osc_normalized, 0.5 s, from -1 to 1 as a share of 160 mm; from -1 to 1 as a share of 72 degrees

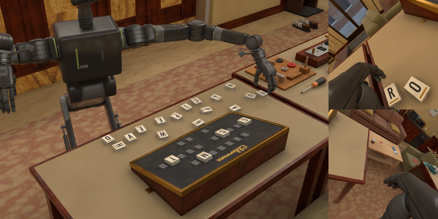R 366 -358 217, 0 0 -100, 99 -15 0, 96, tips 15 -12 123, 21 106 124, 4 106 125, -13 107 122, -28 104 102. L 376 762 46, 0 0 -100, -96 -28 0, 67, tips 15 -6 124, 24 -88 126, 6 -88 125, -10 -40 66, -22 -39 60. Base. Camera 1721 -274 996, -78 30 -55, 36 93 0

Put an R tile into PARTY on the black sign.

[0.000, 0.000, 0.000, 0.000, 0.000, 0.000, -1.00, 0.000, 0.000, 0.000, 0.000, 0.000, 0.000, 0.000, 0.000, 0.000, 0.000, 0.000, 0.000, 0.000, 0.000, 0.000, 0.007, -0.006, -0.131, 0.006, -0.003, 0.000, -0.19, 0.000, -0.031, 0.000, 0.000, 0.030, -0.002, 0.001, 0.037, -0.005, 0.000, 0.000, 0.000, 0.000, 0.000, 0.000, 0.000, 0.000, 0.000]
